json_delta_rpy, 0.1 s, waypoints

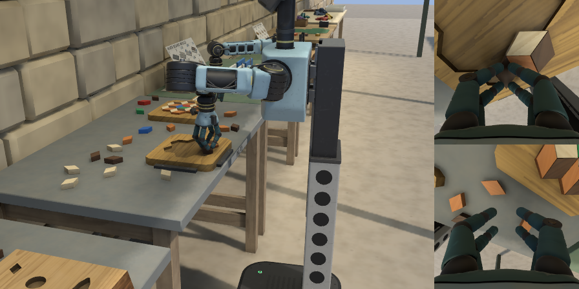R 392 -387 114, 0 1 -100, 43 -90 -1, 30, tips 18 -23 131, 19 23 131, -19 24 131, -19 -24 131. L 323 58 53, 0 0 -100, -59 -81 0, 6, tips 19 9 130, 19 -12 130, -19 -12 130, -19 10 130. Base. Camera -93 1655 672, 22 -91 -35, -97 -23 -1

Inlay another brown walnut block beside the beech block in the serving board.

{"right": {"position": {"x": -16.5, "y": 36.1, "z": -14.8}, "rotation": {"roll": 0.0, "pitch": 0.1, "yaw": -14.0}, "grip": 0.20, "thumb": {"thumb_x": 0.0, "thumb_y": 2.0, "thumb_z": 0.0}, "index": {"index_x": 0.0, "index_y": -3.0, "index_z": 0.0}, "middle": {"middle_x": 0.0, "middle_y": -3.0, "middle_z": 0.0}, "ring": {"ring_x": 0.0, "ring_y": 3.0, "ring_z": 0.0}}, "left": {"position": {"x": -0.9, "y": -0.2, "z": 0.0}, "rotation": {"roll": -0.1, "pitch": 0.1, "yaw": 0.0}, "grip": 0.13, "thumb": {"thumb_x": -1.0, "thumb_y": 11.0, "thumb_z": 1.0}, "index": {"index_x": 0.0, "index_y": -7.0, "index_z": 0.0}, "middle": {"middle_x": 0.0, "middle_y": -7.0, "middle_z": 0.0}, "ring": {"ring_x": 0.0, "ring_y": 9.0, "ring_z": 1.0}}}
